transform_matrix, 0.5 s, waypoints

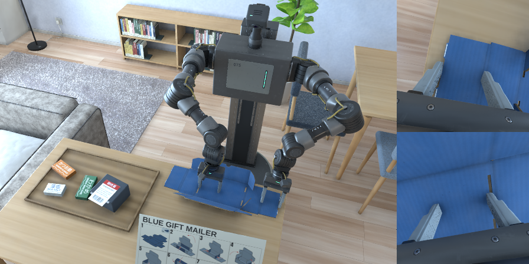R 600 -69 16, 15 -1 -99, -4 -100 0, 77. L 606 207 19, 47 -8 -88, -5 -100 6, 66. Base. Camera 1499 106 1227, -70 -18 -69, -26 97 1
right matrix: 0.989 -0.038 0.145 0.600 -0.037 -0.999 -0.007 -0.069 0.146 0.001 -0.989 0.016; gripper: 0.077
left matrix: 0.881 -0.050 0.470 0.606 -0.015 -0.997 -0.078 0.207 0.473 0.062 -0.879 0.019; gripper: 0.066
base: 0.000 0.000 0.000

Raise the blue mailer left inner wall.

right matrix: 0.990 -0.029 0.139 0.598 -0.029 -1.000 -0.002 -0.069 0.139 -0.002 -0.990 0.006; gripper: 0.080
left matrix: 0.882 -0.058 0.468 0.606 -0.011 -0.995 -0.103 0.188 0.471 0.086 -0.878 0.059; gripper: 0.064
base: 0.000 0.000 -0.001
